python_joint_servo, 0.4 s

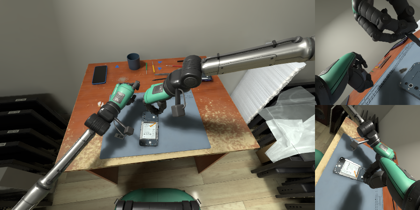R joints 115 34 -121 115 88 -33 0, 425 4 849, 6 -9 -99, 22 97 -8, 0, tips 13 38 124, 21 48 122, 4 54 123, -9 33 67, -19 34 62. L joints 6 29 -24 111 -5 -8 22, 548 96 824, 73 -26 -63, -52 38 -76, 10, tips 17 -29 107, 18 -65 108, 6 -43 74, -10 -40 66, -21 -40 60. Torso joints 217. Base. Head 0 44. Camera 148 1 1258, 60 0 -80, 0 -100 0
right.servo_j([2.004, 0.600, -2.106, 2.000, 1.544, -0.571, 0.008])
right.gripper.move(0.000)
right.move_thumb(0.013, 0.038, 0.124)
right.move_index(0.021, 0.048, 0.122)
right.move_middle(0.004, 0.054, 0.123)
right.move_ring(-0.009, 0.033, 0.067)
right.move_little(-0.019, 0.034, 0.062)
left.servo_j([0.101, 0.511, -0.412, 1.935, -0.084, -0.146, 0.379])
left.gripper.move(0.010)
left.move_thumb(0.017, -0.029, 0.107)
left.move_index(0.018, -0.065, 0.108)
left.move_middle(0.006, -0.043, 0.074)
left.move_ring(-0.010, -0.040, 0.066)
left.move_little(-0.021, -0.040, 0.060)
torso.move(0.217)
base.move(0.000, 0.000, 0.000)
head.move(0.003, 0.766)

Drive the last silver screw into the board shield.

right.servo_j([1.666, 0.607, -1.727, 1.747, 1.964, -1.014, -1.111])
right.move_thumb(0.011, 0.046, 0.122)
right.move_index(0.020, 0.047, 0.122)
right.move_middle(0.005, 0.049, 0.120)
right.move_little(-0.018, 0.034, 0.063)
left.servo_j([0.101, 0.513, -0.411, 1.937, -0.083, -0.147, 0.380])
left.move_thumb(0.017, -0.028, 0.107)
left.move_ring(-0.010, -0.040, 0.065)
head.move(0.004, 0.766)
